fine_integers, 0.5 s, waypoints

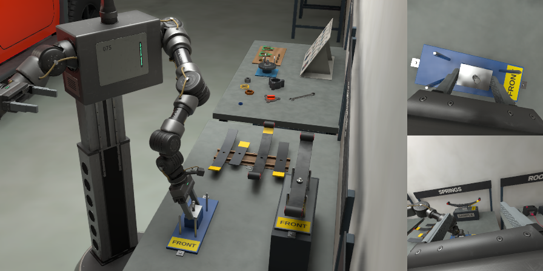R 434 -428 575, 75 66 -7, 66 -75 6, 110. L 564 -5 68, 32 23 -92, 59 -80 0, 70. Camera 1709 -862 1169, -69 54 -49, 62 78 0
43395,-42815,57464,-18687,-7722,-17845,11000,56364,-499,6796,-28154,-9277,-5737,7001

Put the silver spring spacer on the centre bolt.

43459,-42841,57430,-18697,-7711,-17844,11000,56372,-531,6681,-28150,-9278,-5733,8401
